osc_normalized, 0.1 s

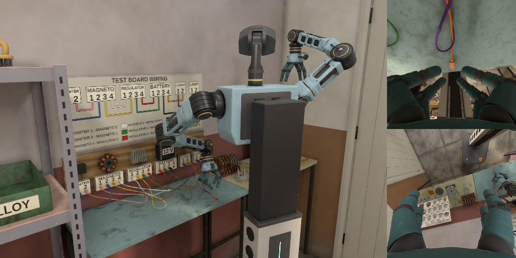R 266 -394 624, 0 0 -100, 0 100 0, 112, tips 19 -66 131, 19 66 131, -19 66 131, -19 -66 131. L 312 66 62, -36 -3 -93, 10 -99 0, 29, tips 19 23 109, 19 -23 109, -19 -18 131, -19 18 131. Base. Camera -946 686 692, 90 -37 -22, -38 -93 -1

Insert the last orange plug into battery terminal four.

[0.000, 0.000, 0.000, 0.000, 0.000, 0.000, -1.00, 0.000, 0.000, 0.000, 0.000, 0.000, 0.000, 0.000, 0.000, 0.000, 0.000, 0.000, 0.000, 0.000, 0.000, 0.000, 0.000, 0.000, 0.000, 0.46, 0.000, 0.000, 0.000, 0.000, 0.000, 0.000, 0.000, 0.000, 0.000, 0.000, 0.000, 0.000, 0.000, 0.000, 0.000]
